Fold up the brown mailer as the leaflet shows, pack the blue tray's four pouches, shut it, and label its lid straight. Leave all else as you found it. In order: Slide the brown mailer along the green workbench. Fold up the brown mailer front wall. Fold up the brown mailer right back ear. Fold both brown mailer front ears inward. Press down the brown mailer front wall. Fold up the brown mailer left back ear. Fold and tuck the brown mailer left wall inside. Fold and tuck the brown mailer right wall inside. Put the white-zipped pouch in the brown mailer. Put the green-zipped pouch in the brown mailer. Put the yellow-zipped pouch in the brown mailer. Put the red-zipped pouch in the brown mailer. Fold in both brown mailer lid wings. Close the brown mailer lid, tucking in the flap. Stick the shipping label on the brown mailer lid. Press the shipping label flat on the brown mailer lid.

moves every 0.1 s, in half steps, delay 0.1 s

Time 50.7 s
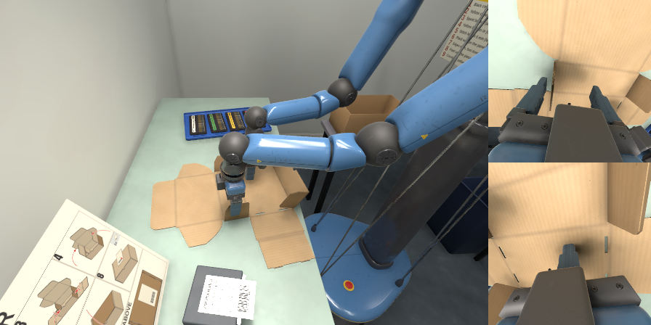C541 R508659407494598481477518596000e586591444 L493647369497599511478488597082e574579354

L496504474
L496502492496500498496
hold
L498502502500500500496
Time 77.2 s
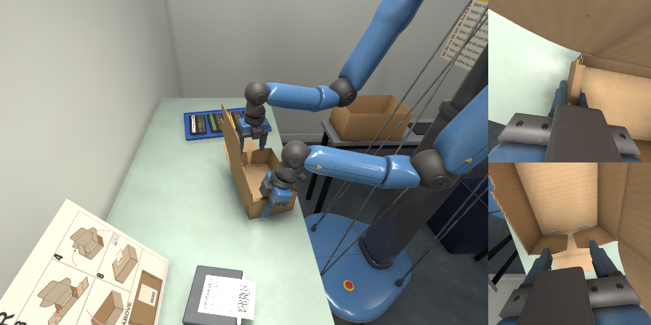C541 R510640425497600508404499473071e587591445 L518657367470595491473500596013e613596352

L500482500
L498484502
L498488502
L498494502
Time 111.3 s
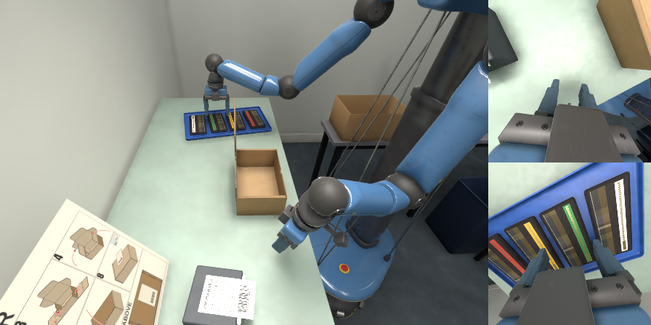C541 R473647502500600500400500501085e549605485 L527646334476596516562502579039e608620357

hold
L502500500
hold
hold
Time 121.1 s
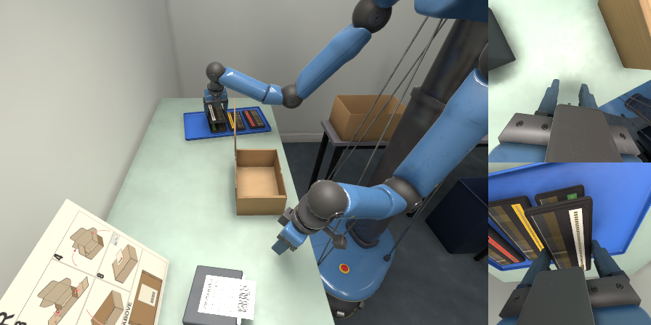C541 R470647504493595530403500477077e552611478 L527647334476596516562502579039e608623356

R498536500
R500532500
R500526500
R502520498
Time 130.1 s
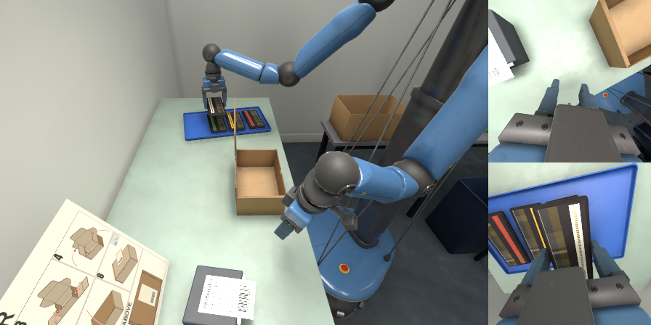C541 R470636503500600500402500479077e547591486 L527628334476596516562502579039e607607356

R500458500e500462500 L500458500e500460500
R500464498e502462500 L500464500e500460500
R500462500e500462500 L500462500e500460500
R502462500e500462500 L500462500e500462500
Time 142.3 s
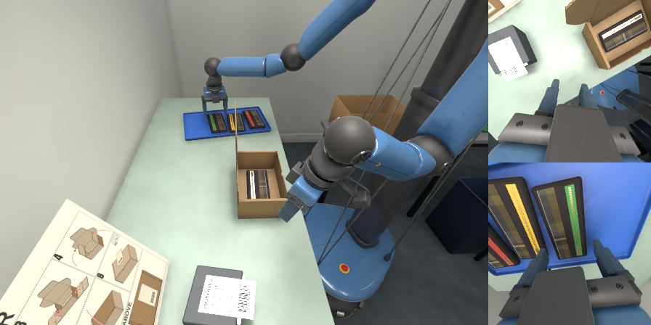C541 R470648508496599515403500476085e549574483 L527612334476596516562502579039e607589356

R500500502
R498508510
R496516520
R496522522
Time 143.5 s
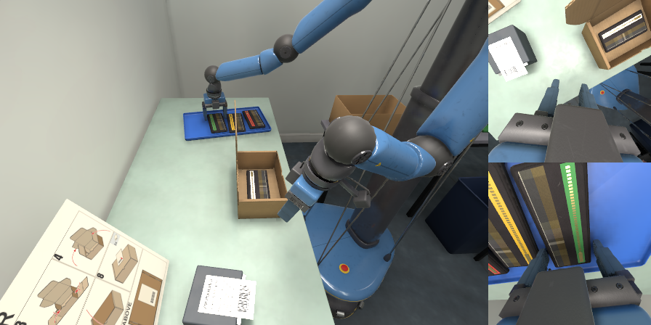C541 R469658513497599515403500477080e542568487 L527612334476596516562502579039e607589356

hold
hold
R500500500500500500492
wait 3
R500496500
R500482500
R502464500
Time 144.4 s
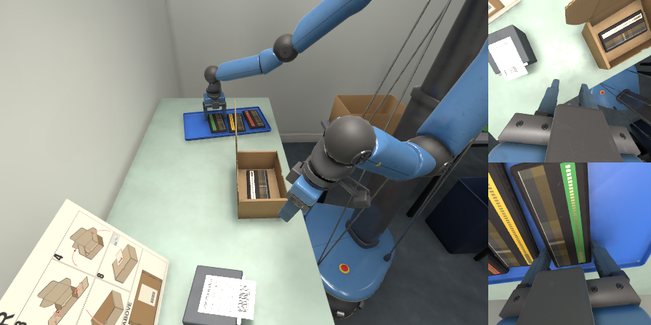C541 R468658513497599515403500477077e542568487 L527612334476596516562502579039e607589356

R504452499
R510448492
R530454471500502500500
R551466447500506500500
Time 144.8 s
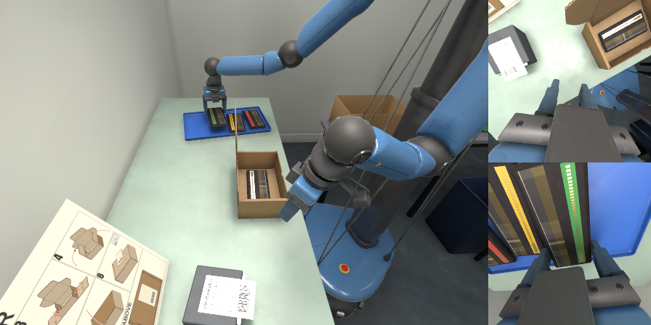C541 R469648512496599515403500477077e548573485 L527612335476596516562502579039e607589356

R569476428500508500500
R582480416500508500500
R585480411500508498500
R585480411498508498500
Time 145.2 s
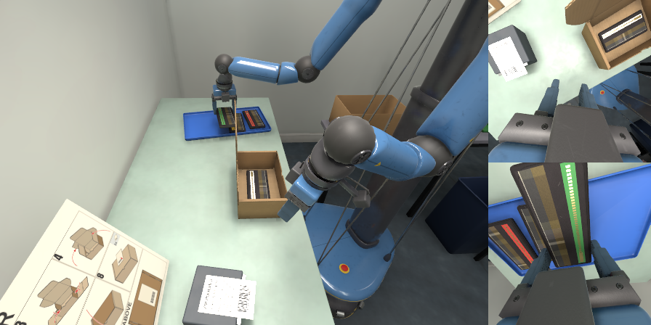C541 R483642497496599516402499482077e565585478 L527612334476596516562502579039e607589356

R584482409498508498500
R582484408498508500500
R575484403500508500500
R565486397500508498500
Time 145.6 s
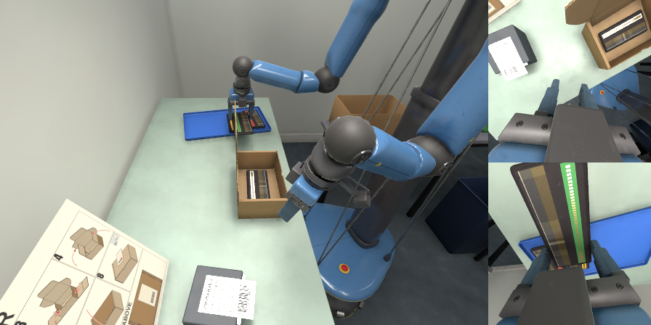C541 R502637477497599516401499488077e582591471 L527612334476596516562502579039e607589356

R551490388498508498500
R538494383498506498500
R524496380498506498500
R513498376
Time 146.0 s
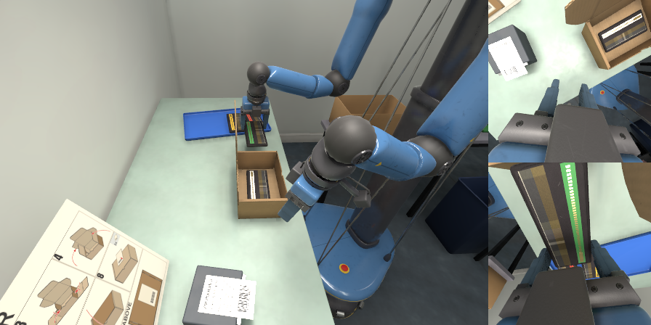C541 R514634453499599516400500493077e589592468 L527612334476596516562503579039e607589356

R505500374498504500500
R500500376
R499500384498504500500
R499500394
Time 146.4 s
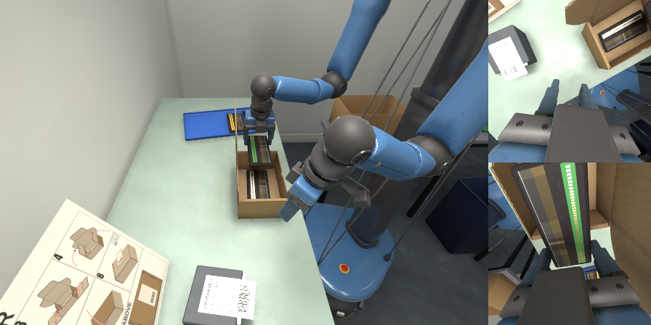C541 R516634426500599516400500496077e582590459 L527612335476596516562503579039e607589356

R498500420
R498500447500502502500
R499500473
hold
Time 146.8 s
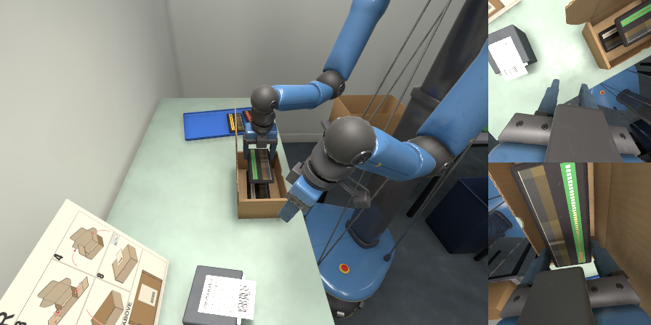C541 R515634408500599516400500498077e576586449 L527612334476596516562502579039e607589356

hold
hold
hold
hold
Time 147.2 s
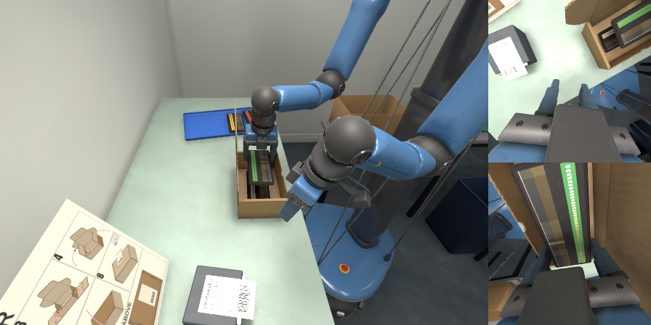C541 R515634407499599516400499498077e576586449 L527612335476596516562502579039e607589356

R502508488500498500500
R504522478500496500500
R503546484
R501566494
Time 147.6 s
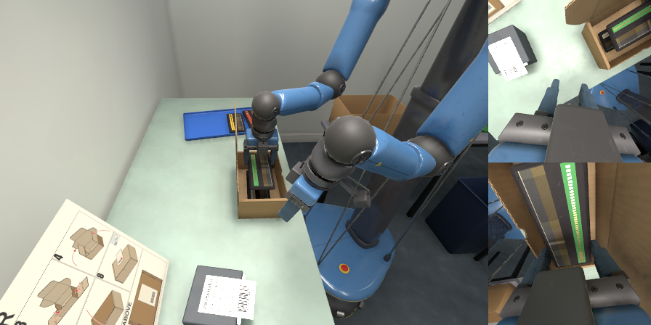C541 R516638404499599516400500497077e576586448 L527612334476596516562502579039e607589356

R500566498498500500500
R500556500
R500542500
R500528500500500500511
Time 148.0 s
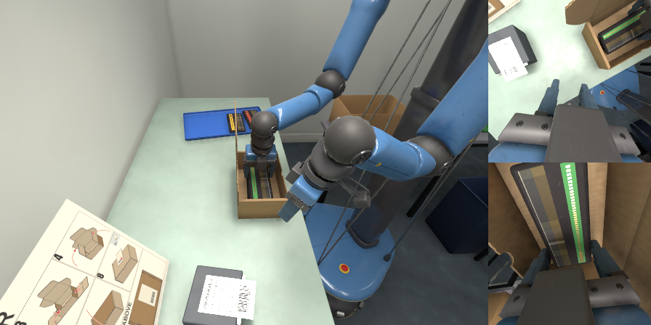C541 R516652404500599516400500497077e576586447 L527612334476596516562502579039e607589356

R500512500
R500502500
hold
hold
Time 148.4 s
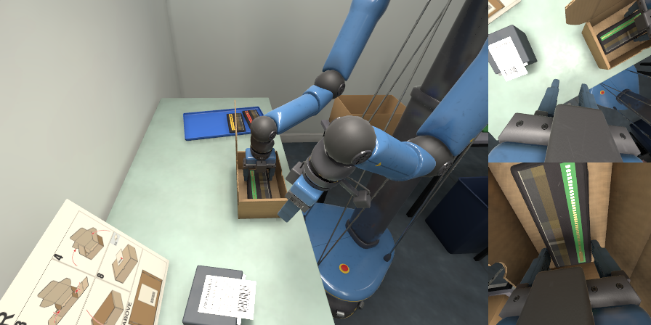C541 R516655404500599516400500497085e575585447 L527612334476596516562502579039e607589356

hold
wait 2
R500496500
R500482500
R500462500
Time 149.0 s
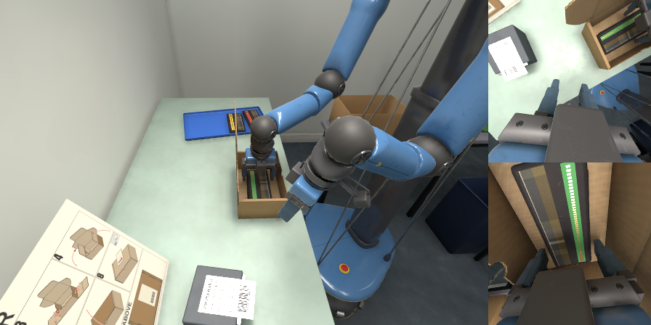C541 R516654404500599516400500497088e575585447 L527612334476596516562502579039e607589356

R500438500
R501420506
R502424531
R502438562498498500500
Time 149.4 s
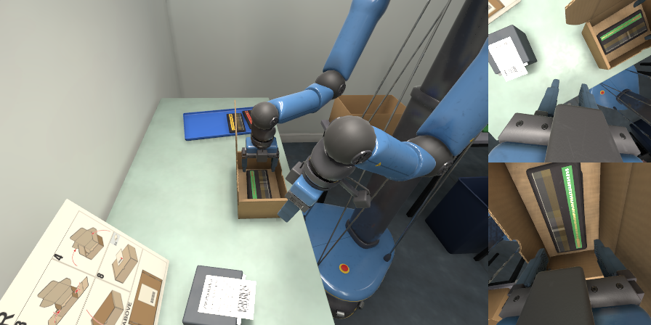C541 R516641404499599516400500497088e576586448 L527612334476596516562502579039e607589356

R500466592
R500490612498498500500
R498502620496498499500
R494506621496498499500
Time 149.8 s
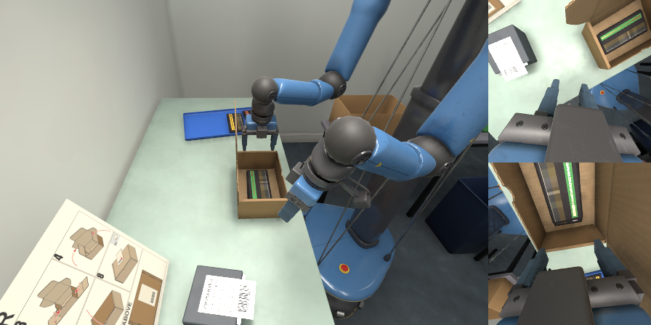C541 R516633423499599514400500495088e582590458 L527612334476596516562502579039e607589356

R486512620498498500500
R480516618498498500500
R473520615496496499500
R467524612496496499500
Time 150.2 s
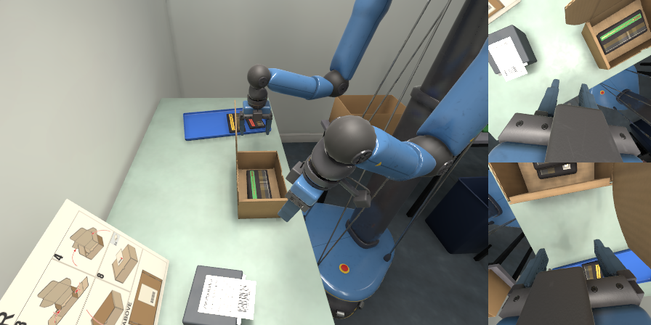C541 R513635449499600510400500494088e588592467 L527612335476596516562502579039e607589356

R462526611496496501500
R460528610496496501497
R460530610494496499500
R458528608494496499500
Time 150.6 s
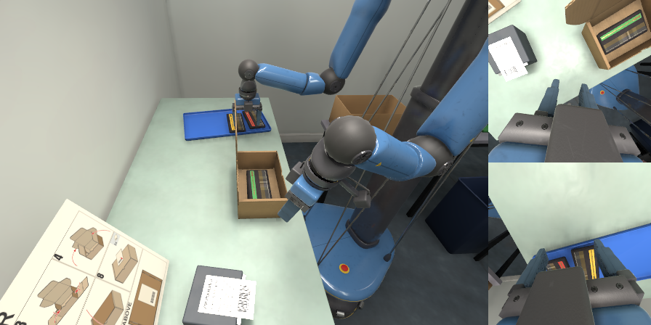C541 R505641474500600505400500491088e585592472 L527612334476596516562502579039e607589356

R462526600496496501500
R466524589498498502500
R474518568498498500500
R483510546
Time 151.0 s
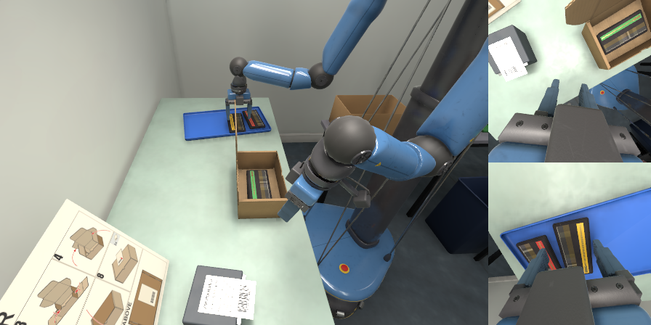C541 R497647496500600501401500488085e575589479 L527612335476596516562502579039e607589356

R491504523
R497500505500500502500
R500500500
hold
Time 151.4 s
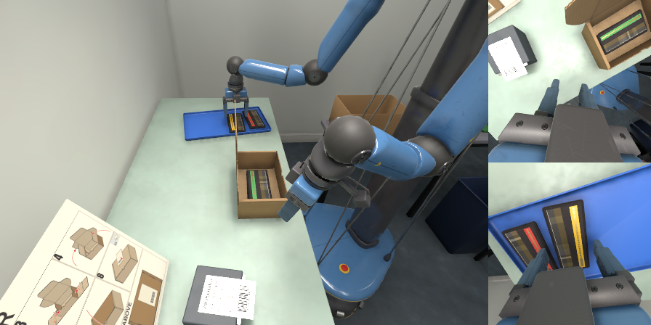C541 R494648502500600500401500487085e571587481 L527612335476596516562502579039e607589356

R500502498
R500508488
R500514478
R502520472
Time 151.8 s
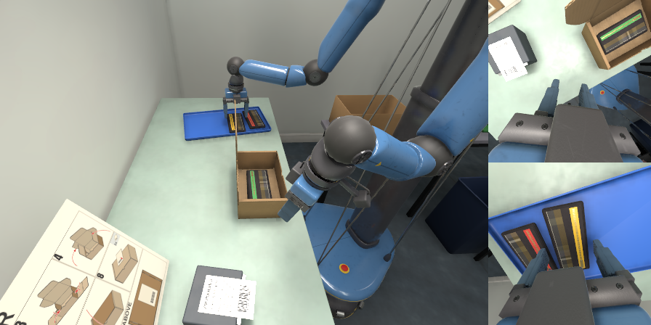C541 R494649501500600500401500487085e572588481 L527612335476596516562502579039e607589356

R501524474
R501526486500502500500
R501526496
R500522500
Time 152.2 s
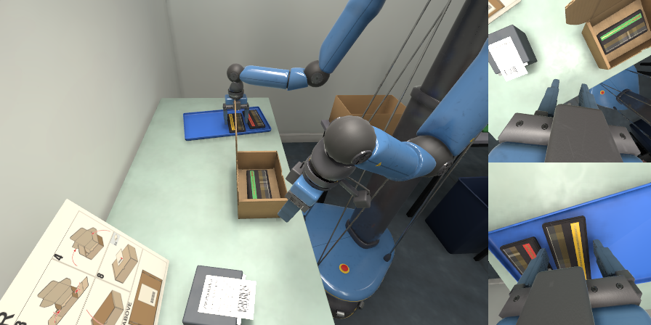C541 R495655496500600500401500488085e572588479 L527612334476596516562502579039e607589356

R500516502500500500487
R500508500
R500502500
hold
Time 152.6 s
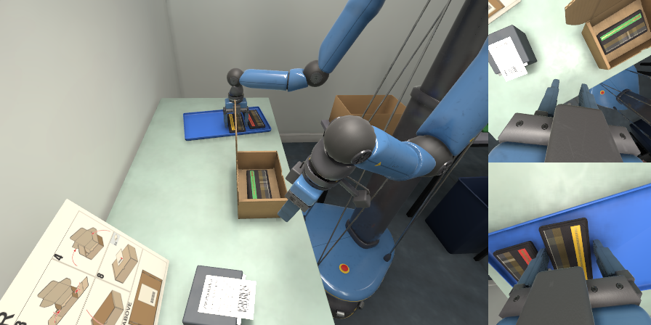C541 R495658496500600500401500488085e572588479 L527612335476596516562502579039e607589356

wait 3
R500500500500500500492
hold
hold
R502496500
R502482500
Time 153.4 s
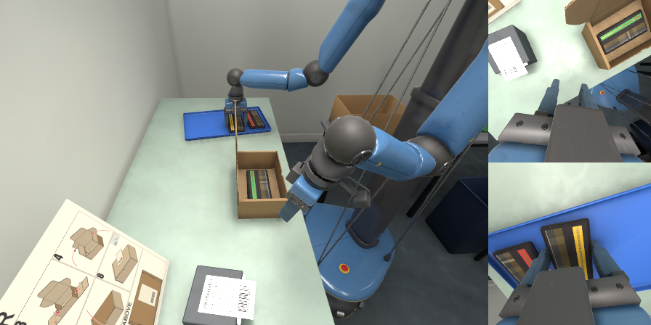C541 R495658496500600500401500488077e572588479 L527612334476596516562502579039e607589356

R502466500
R502454498
R505450493
R514456472
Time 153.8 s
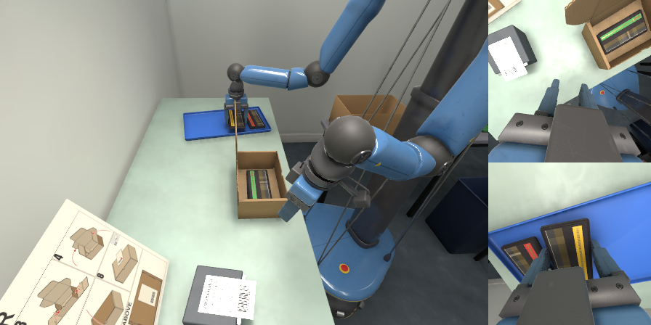C541 R495652496500600500401500488077e573588479 L527612335476596516562502579039e607589356

R523464445500502500500
R533470419
R540476400500502500500
R544478394498504500500
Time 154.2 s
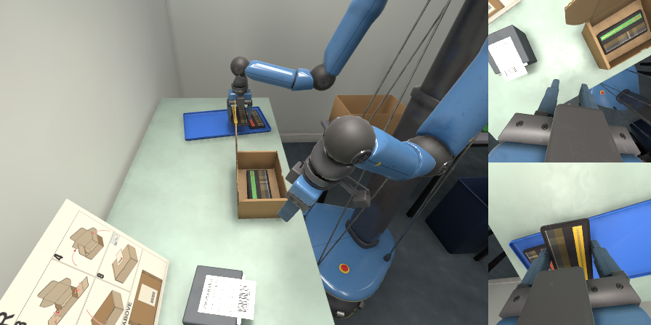C541 R500643485499600500401499489077e579590475 L527612335476596516562502579039e607589356

R542478394498504498500
R540478394498504498500
R536480391498504500500
R531484388
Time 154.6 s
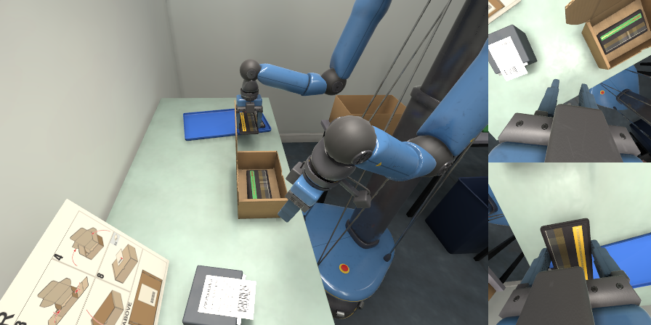C541 R509638461500600500400500492077e587592470 L527612334476596516562502579039e607589356

R525486387500502500500
R519490385500504500500
R513492382
R509496384
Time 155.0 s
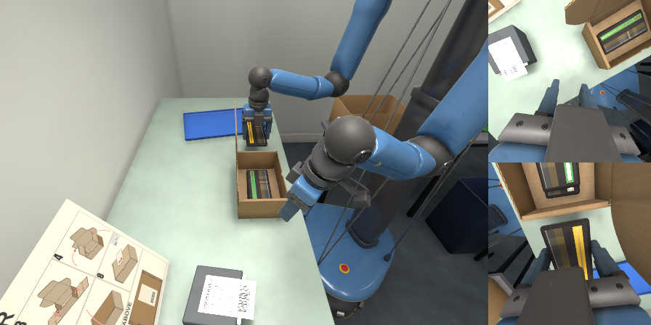C541 R515635436500600501400500494077e587592466 L527612335476596516562503579039e607589356

R503498382498502500500
R499498382
R499498384
R499500392
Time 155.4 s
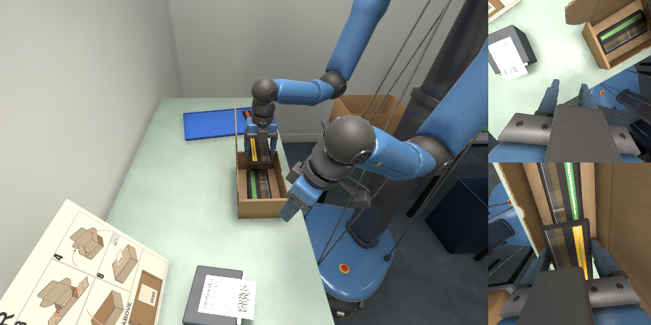C541 R516634410500600501400500496077e580589455 L527612335476596516562503579039e607589356

R501500404498502500500
R500498429
R499498455
R498498477
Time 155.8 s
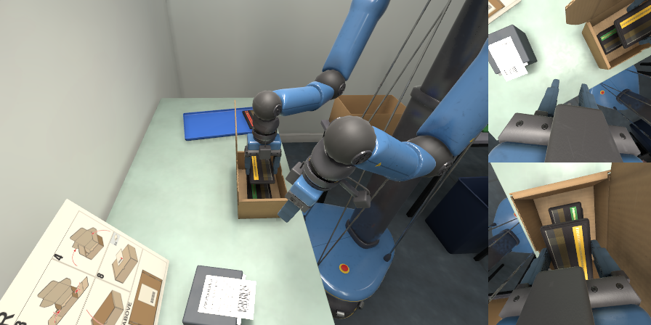C541 R516635389500600501400500497077e574584444 L527612334476596516562502579039e607589356

hold
hold
hold
R500514500
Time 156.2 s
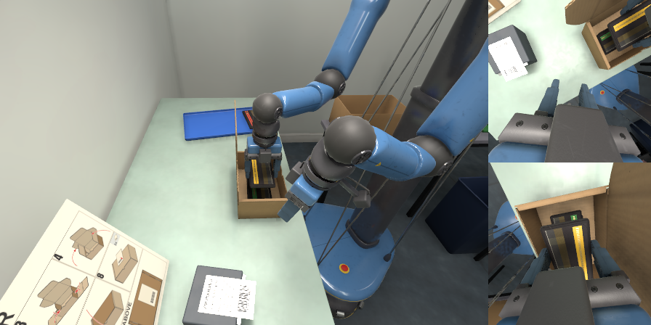C541 R516634386500600500400500497077e573583442 L527612335476596516562502579039e607589356

R500530500
R500542500
R500550500
R502550500
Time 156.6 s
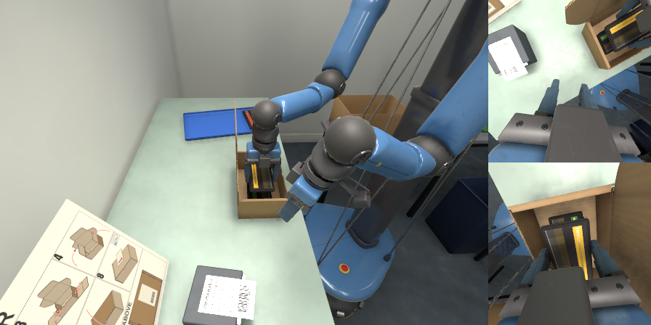C541 R516641386500600500400500497077e573583442 L527612334476596516562502579039e607589356

R502542500
R500532500
R500522500500500500511
R500510500
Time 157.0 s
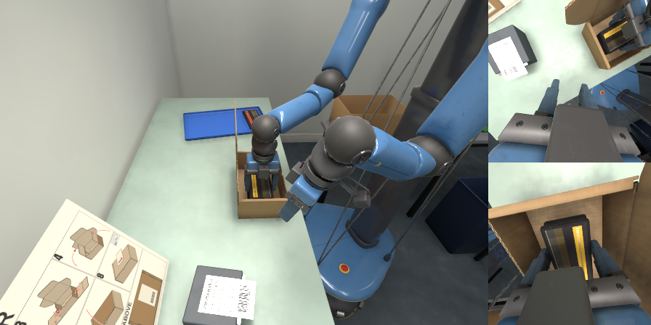C541 R516650386500600500400500497077e573583442 L527612334476596516562502579039e607589356

hold
hold
hold
hold
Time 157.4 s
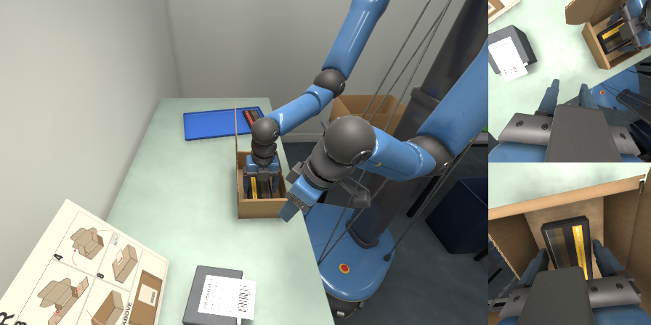C541 R516652386500600500400500497088e573583442 L527612334476596516562502579039e607589356

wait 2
R500496500
R500480500
R500460502
R501436506
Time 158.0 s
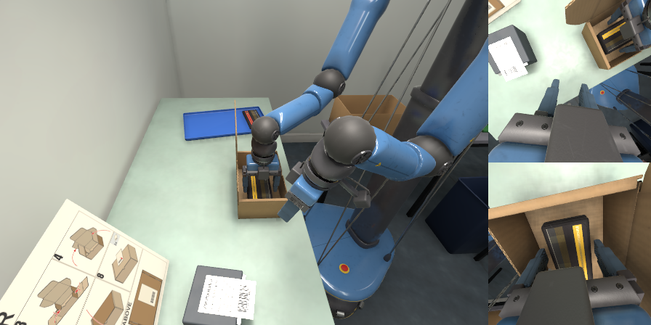C541 R516650386500600500400500497088e573583442 L527612334476596516562502579039e607589356

R500422518
R500438553500498500500
R500464592
R499484616500498500500
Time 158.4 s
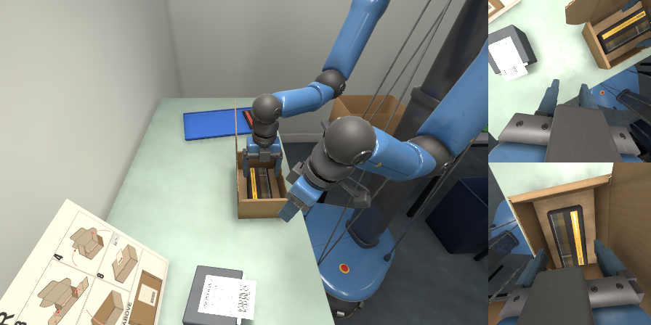C541 R516635392500600500400500496088e575585446 L527612334476596516562502579039e607589356

R499496626500496500500
R501502627
R502504625502496500500
R500506624
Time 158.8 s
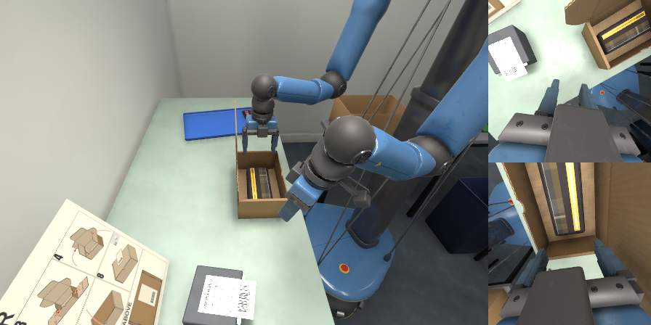C541 R516633422500600499400500494088e585591463 L527612335476596516562502579039e607589356

R499508626502496498500
R499512626502494498500
R499516626502494500500
R501522627502494500500
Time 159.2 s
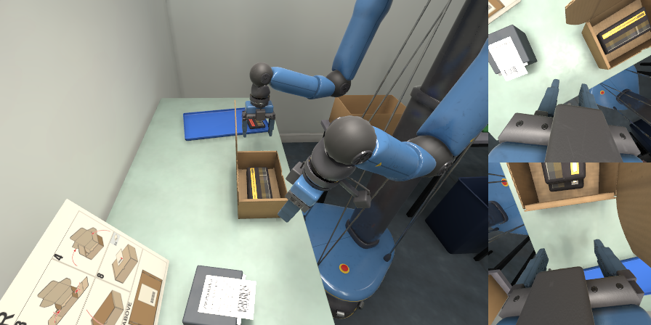C541 R516635446500600499400500490088e591593469 L527612334476596516562502579039e607589356

R502524625502494500500
R500526624502494500500
R500526624502492500500
R502528625502492500500
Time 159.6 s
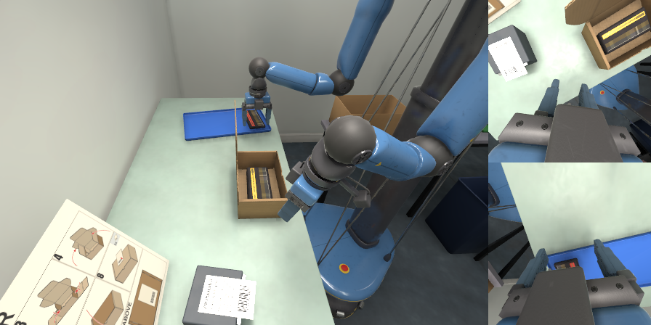C541 R516640473500600499401500486088e595593473 L527612335476596516562502579039e607589356

R500528622502492500500
R502526615502494500500
R502522604502494500500
R500518580
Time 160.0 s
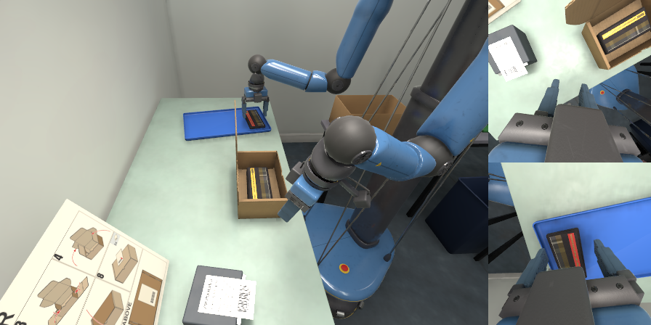C541 R516646500500600499402500480088e592593476 L527612334476596516562502579039e607589356

R500512553502496500500
R501506527
hold
hold
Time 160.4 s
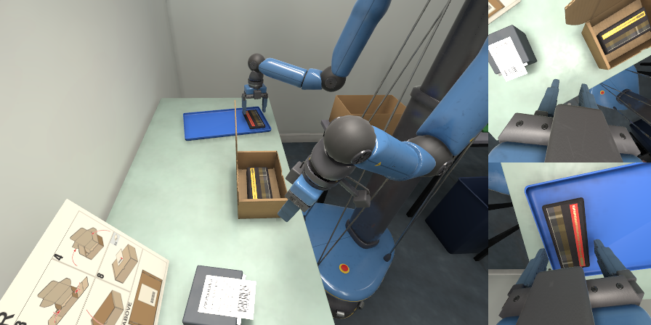C541 R516648512500600500403500477088e589592479 L527612335476596516562502579039e607589356

R500500500
R500502500
R498516502
R496530501500502500500
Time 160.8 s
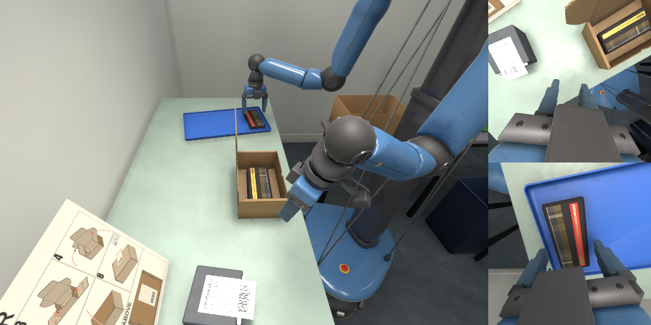C541 R516649512500600500403500477088e589592479 L527612334476596516562502579039e607589356

R496534499
R498530500
R500526500
R502520500500500500484
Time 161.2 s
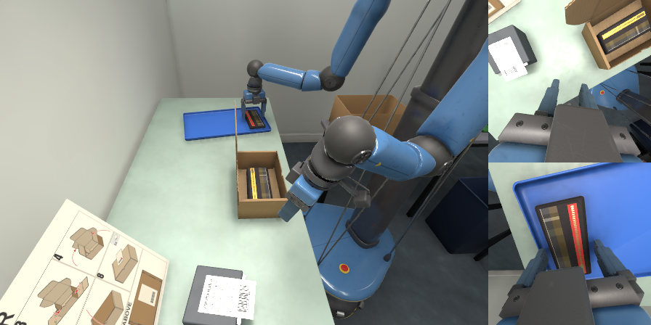C541 R515656512500600500402500478088e588592480 L527612335476596516562502579039e607589356

R502510500
R500502500
hold
hold
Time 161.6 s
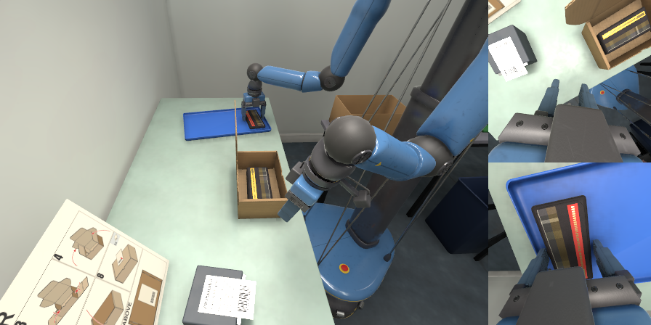C541 R516658512500600500402500478078e588592480 L527612335476596516562502579039e607589356

hold
R500500500500500500492
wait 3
R502498500
R502482500
R500464500
R500452498
